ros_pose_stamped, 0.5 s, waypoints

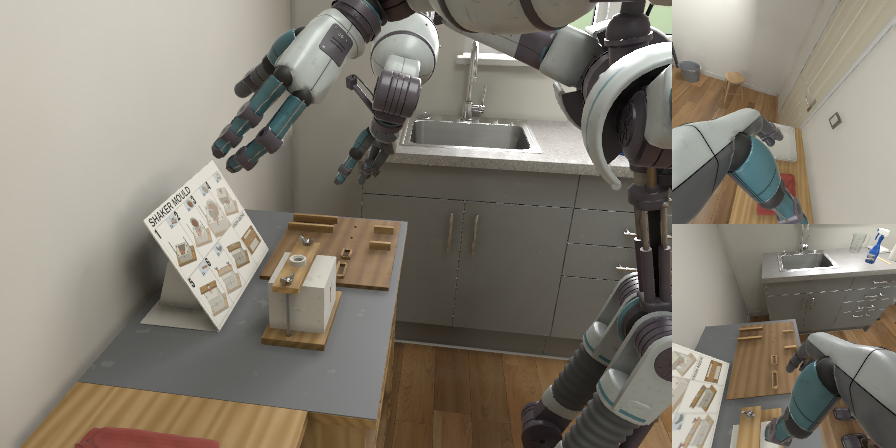R 560 -104 321, 53 11 -84, -31 -90 -31, 61, tips 21 3 153, 22 113 154, 9 54 93. L 600 499 606, 78 -4 -62, 18 -94 30, 119, tips 21 14 152, 30 -130 154, 6 -130 154. Base. Camera 345 1180 787, 18 -90 -41, -98 -20 1
right_pose: {position: {x: 0.5602, y: -0.1045, z: 0.3214}, orientation: {x: -0.940, y: 0.194, z: -0.256, w: 0.111}}
right_gripper: {position: 0.0609}
right_thumb: {thumb_x: 0.0210, thumb_y: 0.0025, thumb_z: 0.1533}
right_index: {index_x: 0.0215, index_y: 0.1133, index_z: 0.1543}
right_middle: {middle_x: 0.0087, middle_y: 0.0544, middle_z: 0.0927}
left_pose: {position: {x: 0.5996, y: 0.4992, z: 0.6062}, orientation: {x: 0.889, y: 0.149, z: 0.422, w: 0.096}}
left_gripper: {position: 0.1190}
left_thumb: {thumb_x: 0.0214, thumb_y: 0.0135, thumb_z: 0.1519}
left_index: {index_x: 0.0299, index_y: -0.1296, index_z: 0.1536}
left_middle: {middle_x: 0.0058, middle_y: -0.1301, middle_z: 0.1545}
base: {forward: 0.0000, left: 0.0000, turn_left: 0.000}

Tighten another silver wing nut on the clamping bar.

right_pose: {position: {x: 0.5525, y: -0.1064, z: 0.3292}, orientation: {x: -0.938, y: 0.172, z: -0.280, w: 0.111}}
right_thumb: {thumb_x: 0.0211, thumb_y: 0.0022, thumb_z: 0.1532}
right_index: {index_x: 0.0212, index_y: 0.1133, index_z: 0.1546}
right_middle: {middle_x: 0.0088, middle_y: 0.0544, middle_z: 0.0925}
left_pose: {position: {x: 0.6002, y: 0.4991, z: 0.6060}, orientation: {x: 0.889, y: 0.150, z: 0.422, w: 0.095}}
base: {forward: 0.0001, left: 0.0001, turn_left: 0.000}
